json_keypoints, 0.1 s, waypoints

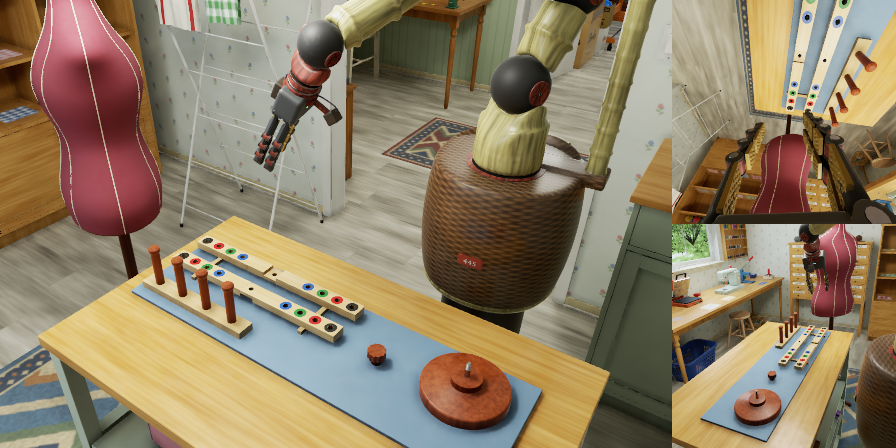R 417 -371 341, -7 -47 -88, 99 8 -12, 56. Camera 1309 325 875, -72 -44 -54, -52 85 0
{"arm": {"points": [425.5, -314.8, 447.0, 379.2, -374.2, 346.0, 454.8, -368.2, 336.8]}}

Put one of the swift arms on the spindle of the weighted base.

{"arm": {"points": [431.0, -320.2, 441.8, 388.2, -372.9, 335.7, 464.6, -372.4, 332.2]}}
